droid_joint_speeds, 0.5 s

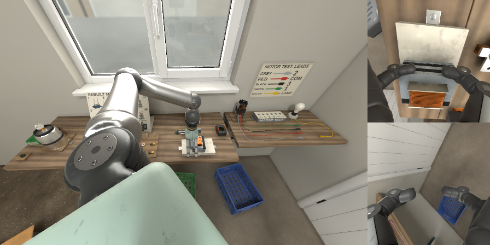R joints 93 83 -108 125 -57 -45 -52, 514 -452 151, 58 -29 -76, -79 0 -61, 38, tips 0 -29 129, 23 103 129, 0 27 131, -23 103 129. L joints 98 70 -121 108 -67 -4 1, 435 412 54, -1 0 -100, 58 82 -1, 38, tips 0 29 129, 23 -99 132, 0 -27 130, -23 -101 130. Torso joints 739. Base. Head 52 43. Camera 105 65 690, 45 57 -69, 78 -62 0

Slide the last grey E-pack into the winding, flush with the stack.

[0.00, 0.00, 0.00, 0.00, 0.00, 0.00, 0.00, 0.70, 0.000, 0.000, 0.000, 0.000, 0.000, 0.000, 0.000, 0.000, 0.000, 0.000, 0.000, 0.000, 0.09, 0.09, 0.04, 0.09, -0.11, -0.02, 0.02, 0.71, 0.000, 0.000, 0.000, 0.000, -0.001, -0.002, 0.000, 0.000, 0.000, 0.000, 0.000, 0.000, 0.000, 0.000, 0.000, 0.000, 0.00, 0.00]
